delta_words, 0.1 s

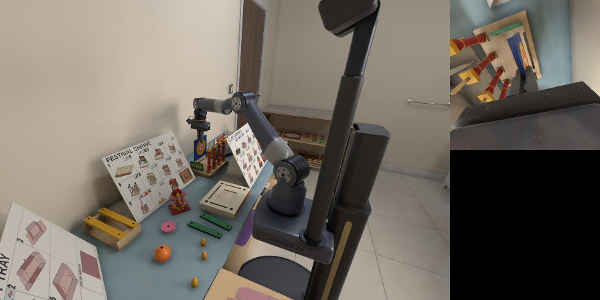R -137 452 1210, -1 100 1, -89 -2 45, 8. Base. Camera 632, 1 39 92, 100 -3 0

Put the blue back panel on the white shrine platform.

R right 9 up 26 near 42 tipaway 0 close 7 B500500500
